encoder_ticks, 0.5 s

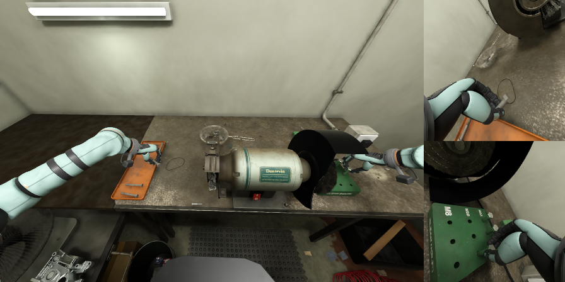R joints 12 73 -2 77 116 -73 -25, 456 -538 85, 5 -4 -100, 86 52 3, 9, tips 13 29 104, 18 49 105, 4 52 105. L joints 34 64 -33 106 92 -68 18, 479 258 72, -3 -3 -100, -78 63 0, 5, tips 13 -30 104, 17 -48 105, 4 -47 104. Torso joints 324. Base. Head 2 40. Camera 102 3 551, 73 2 -68, 3 -100 0
2186,2879,2027,2926,3373,1218,1758,9,13,29,104,18,49,105,4,52,105,2440,2782,1675,3254,3093,1276,2253,5,13,-30,104,17,-48,105,4,-47,104,324,0,0,2048,2068,2504

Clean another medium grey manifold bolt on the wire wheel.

2186,2880,2028,2927,3374,1218,1759,0,12,38,101,18,47,105,4,46,103,2457,2767,1677,3289,3308,1182,1961,0,14,-43,99,17,-40,102,4,-43,102,324,0,0,2048,2068,2504
